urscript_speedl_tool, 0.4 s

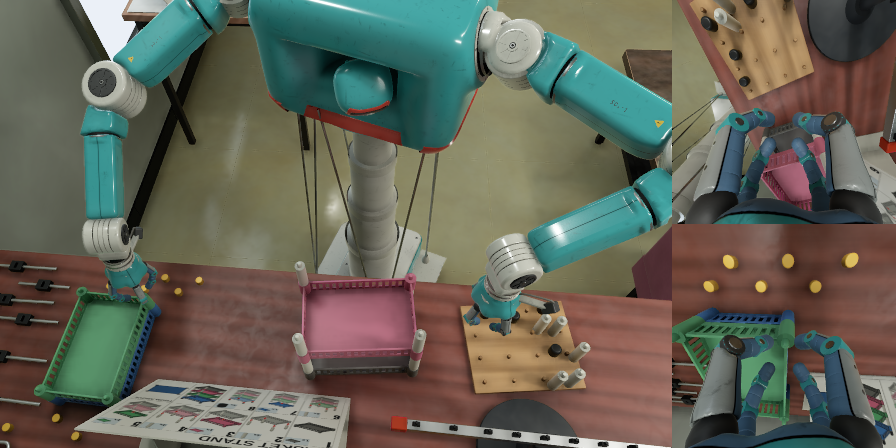R -508 1044 494, -8 99 -8, 62 -2 -78, 35, tips 0 -24 123, 24 0 123, 0 24 123, -24 0 123. L 235 937 375, 0 100 -1, 40 0 -92, 31, tips 0 22 123, 22 0 123, 0 -22 123, -22 0 123. Base. Camera 1168, -5 85 53, 100 6 0

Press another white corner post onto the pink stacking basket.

speedl(in_tool([0.001, 0.000, -0.001, 0.00, 0.00, 0.00]), a=5) # right
rq_move(184) # right
set_thumb([0.000, 0.000, 0.000]) # right
set_index([0.000, 0.000, 0.000]) # right
set_middle([0.000, 0.000, 0.000]) # right
set_ring([0.000, 0.000, 0.000]) # right
speedl(in_tool([0.194, 0.024, 0.111, 0.00, 0.00, -0.23]), a=5) # left
rq_move(192) # left
set_thumb([0.000, 0.000, 0.000]) # left
set_index([0.000, 0.000, 0.000]) # left
set_middle([0.000, 0.000, 0.000]) # left
set_ring([0.000, 0.000, 0.000]) # left
set_base([0.000, 0.000, 0.000])
